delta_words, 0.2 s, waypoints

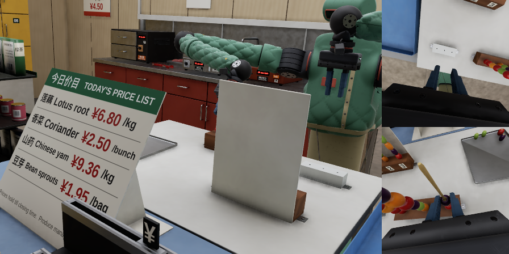R 129 330 1361, -39 70 -59, -83 0 56, 23. L 447 187 1101, 0 100 0, -78 0 63, 28. Base. Camera 476, 1 28 96, 100 -5 0

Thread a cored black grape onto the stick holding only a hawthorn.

R down 29 near 1 tipaway 0 close 3 L right 0 B500500500
